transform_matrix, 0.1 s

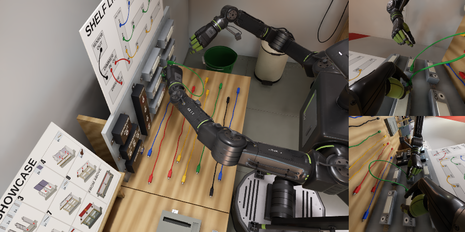R 596 -309 220, 66 5 -75, 16 97 20, 7, tips 15 30 124, 15 62 126, 7 43 74, -10 40 66, -22 39 59. L 676 -142 201, 70 -42 -57, 12 86 -49, 0, tips 16 -37 124, 16 -60 126, 6 -45 63, -10 -43 56, -22 -42 51. Base. Camera 363 670 1066, 20 -56 -80, -96 -28 -5
right matrix: -0.735 0.163 0.658 0.596 0.255 0.966 0.045 -0.309 -0.629 0.201 -0.751 0.220; gripper: 0.007; thumb: 0.015 0.030 0.124; index: 0.015 0.062 0.126; middle: 0.007 0.043 0.074; ring: -0.010 0.040 0.066; little: -0.022 0.039 0.059
left matrix: -0.700 0.122 0.703 0.676 -0.273 0.864 -0.422 -0.142 -0.660 -0.488 -0.572 0.201; gripper: 0.000; thumb: 0.016 -0.037 0.124; index: 0.016 -0.060 0.126; middle: 0.006 -0.045 0.063; ring: -0.010 -0.043 0.056; little: -0.022 -0.042 0.051
base: 0.000 0.000 0.000

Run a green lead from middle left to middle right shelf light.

right matrix: -0.734 0.163 0.659 0.595 0.255 0.966 0.045 -0.309 -0.629 0.201 -0.751 0.221; thumb: 0.015 0.031 0.124; index: 0.015 0.063 0.126; little: -0.021 0.039 0.059
left matrix: -0.700 0.125 0.703 0.674 -0.271 0.864 -0.423 -0.142 -0.660 -0.487 -0.572 0.200; gripper: 0.004; thumb: 0.017 -0.033 0.124; index: 0.015 -0.063 0.126; ring: -0.011 -0.043 0.056; little: -0.021 -0.042 0.051
